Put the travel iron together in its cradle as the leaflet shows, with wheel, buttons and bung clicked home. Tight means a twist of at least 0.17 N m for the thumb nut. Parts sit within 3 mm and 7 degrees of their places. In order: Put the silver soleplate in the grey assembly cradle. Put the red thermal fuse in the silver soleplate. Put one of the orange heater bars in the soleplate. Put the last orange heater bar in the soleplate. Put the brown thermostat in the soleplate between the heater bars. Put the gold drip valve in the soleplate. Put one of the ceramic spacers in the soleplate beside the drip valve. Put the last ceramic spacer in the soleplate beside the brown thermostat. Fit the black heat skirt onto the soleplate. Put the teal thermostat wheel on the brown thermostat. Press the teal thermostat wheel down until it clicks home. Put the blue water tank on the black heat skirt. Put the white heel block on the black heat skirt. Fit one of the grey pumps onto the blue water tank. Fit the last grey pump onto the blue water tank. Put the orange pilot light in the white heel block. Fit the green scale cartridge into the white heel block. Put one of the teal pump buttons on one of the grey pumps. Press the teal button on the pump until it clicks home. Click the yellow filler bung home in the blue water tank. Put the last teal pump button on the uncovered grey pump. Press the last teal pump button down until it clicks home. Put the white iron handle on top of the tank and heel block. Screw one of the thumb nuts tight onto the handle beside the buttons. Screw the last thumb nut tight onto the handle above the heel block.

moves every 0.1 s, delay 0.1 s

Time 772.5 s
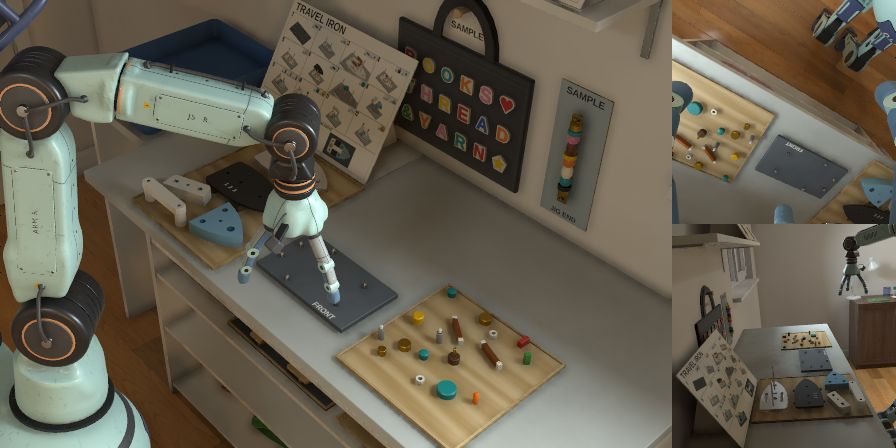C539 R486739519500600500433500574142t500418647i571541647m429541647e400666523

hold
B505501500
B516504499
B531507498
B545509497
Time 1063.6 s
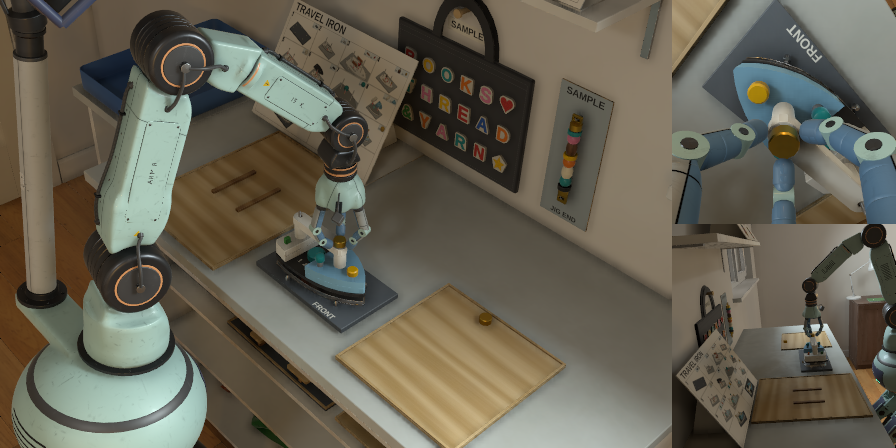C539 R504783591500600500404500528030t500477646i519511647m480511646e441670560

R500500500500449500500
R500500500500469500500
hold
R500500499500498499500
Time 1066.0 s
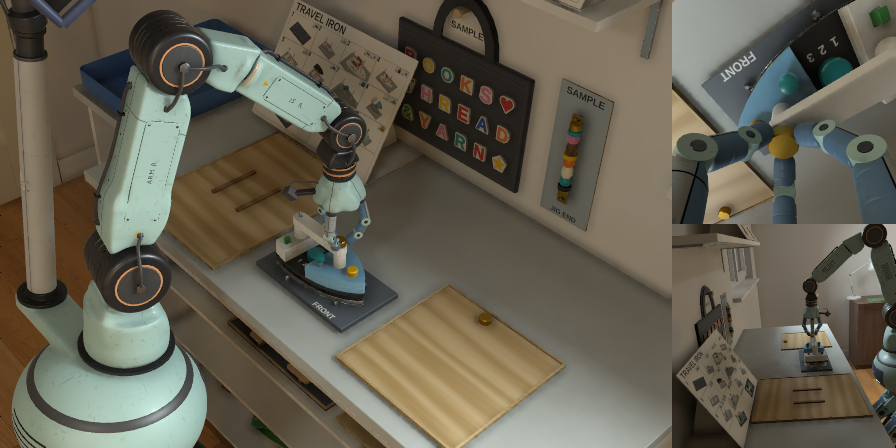C539 R504783591501600500563499577020t500482647i515509646m485509646e440670560

R500500500501555500500
R499500501501555500500
R499500500500552500500
R499500500500531500500
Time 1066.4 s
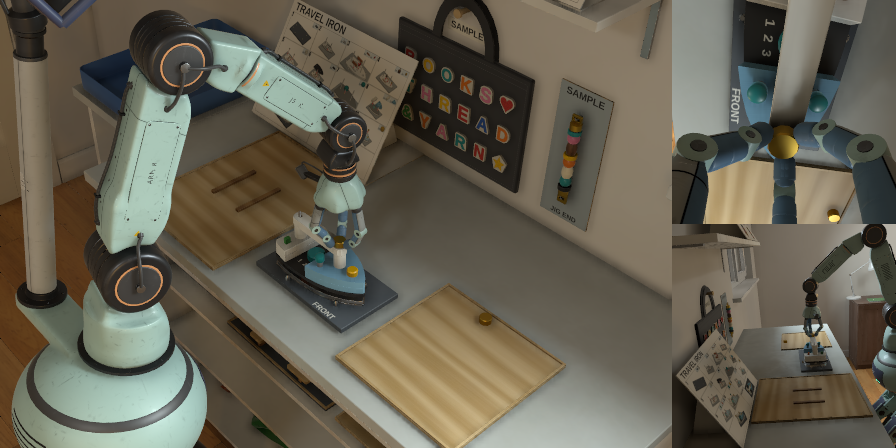C539 R504783591501600500599499516020t500482647i515508646m485509646e440670560

R500499501500511500500
Rt500509496i491494495m508492495
Ri490493494m509491494
Rt500512494i488492493m512490492
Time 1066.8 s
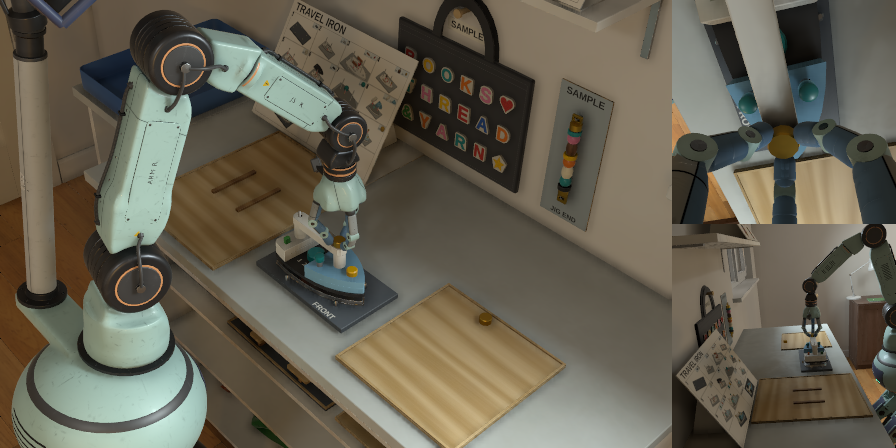C539 R504783591501600500600499498020t500482647i515508646m485509646e440670560

R499500500t500517491i481488489m518486488
Ri481488488m519486487
hold
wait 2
R500499501500511500500
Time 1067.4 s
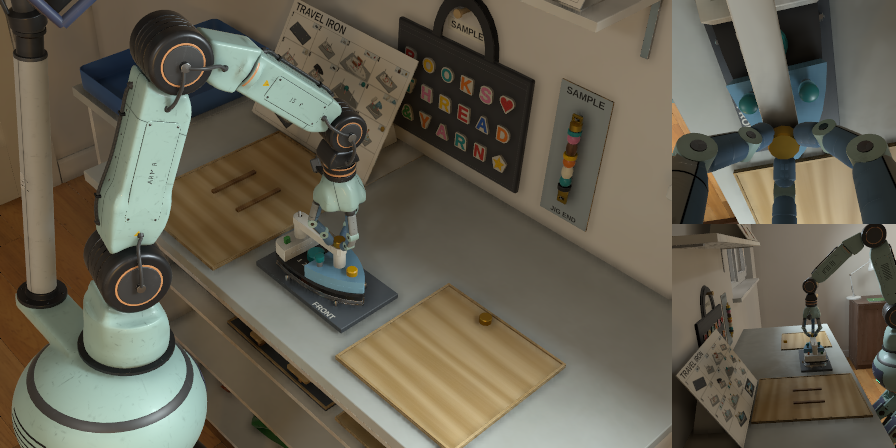C539 R504784591501600500600499498019t500483646i515508646m485509646e440670560

R500499501500522500500
R499500500501526500500
R499499500501525500500t500515492i483489489m516487489
R500499500500525500500t500517492i481488488m518485488
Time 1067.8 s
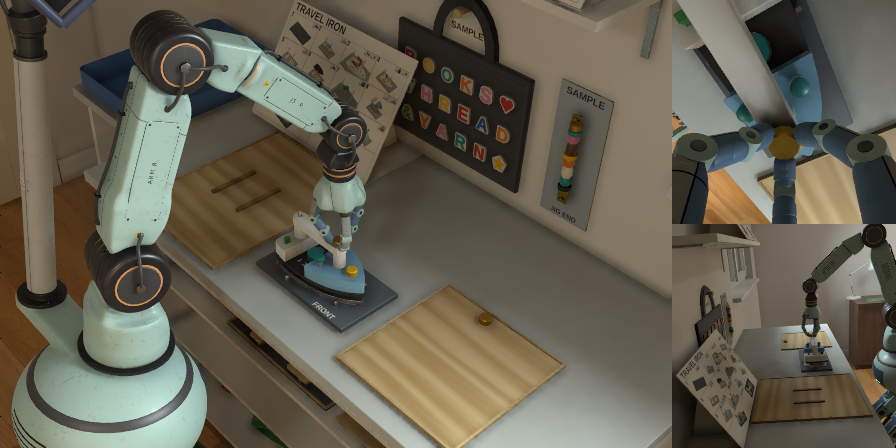C539 R504784591501600500593500464019t500483646i515508646m485509646e440670560

R500499501500526500500
R500499501500526500500t500512495i486492493m512489493
R500499500500525500500t500512494i485491492m513488492
R500499500500521500500t500514493i483490490m515487490
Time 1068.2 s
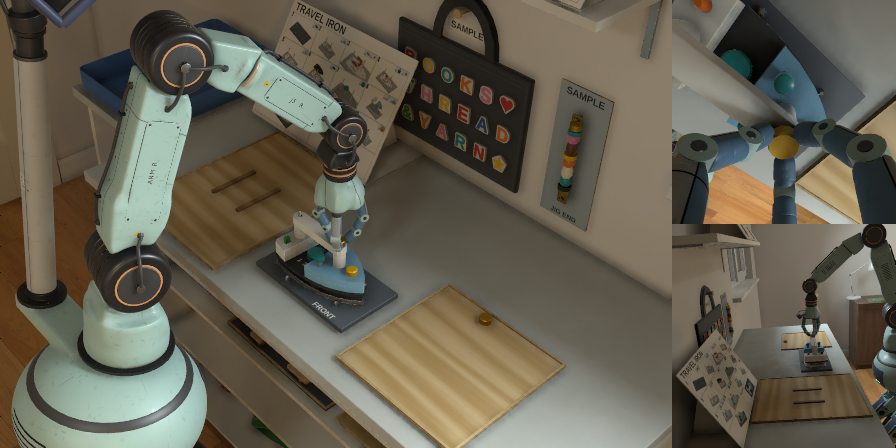C539 R504783592500600500570500429019t500482646i516508646m485509646e440670560

R500500500500517500500t500512494i486492492m512488492
R500500500500516500500t500514494i484491491m514487491
R500499500500515500500t500515492i481490489m516486489
R500499500500515500500t500517491i479489487m518485487
